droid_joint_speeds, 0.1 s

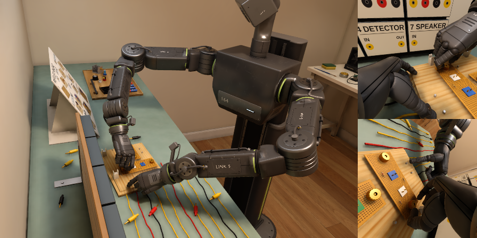R joints 92 47 -111 93 113 -35 -58, 558 -146 32, 26 -3 -97, 10 100 0, 11, tips 14 23 91, 14 56 92, 6 36 62, -8 34 55, -18 33 50. L joints 83 27 -108 90 63 -17 78, 552 -56 25, -19 -62 -76, -95 30 -1, 57, tips 13 11 103, 13 -82 106, 5 -36 62, -9 -33 56, -18 -33 51. Torso joints 645. Base. Camera 1036 514 679, -65 -58 -48, -69 72 8

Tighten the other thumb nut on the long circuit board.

[-0.06, -0.02, 0.01, -0.03, -0.02, 0.03, -0.02, 0.86, 0.000, 0.000, 0.000, 0.000, 0.000, 0.000, 0.000, 0.000, 0.000, 0.000, 0.000, 0.000, 0.000, 0.000, 0.000, 0.00, 0.00, 0.00, 0.00, 0.00, 0.00, 0.00, 0.29, 0.000, 0.000, 0.000, 0.000, 0.000, 0.000, 0.000, 0.000, 0.000, 0.000, 0.000, 0.000, 0.000, 0.000, 0.000, 0.000, 0.000, 0.000, 0.00]
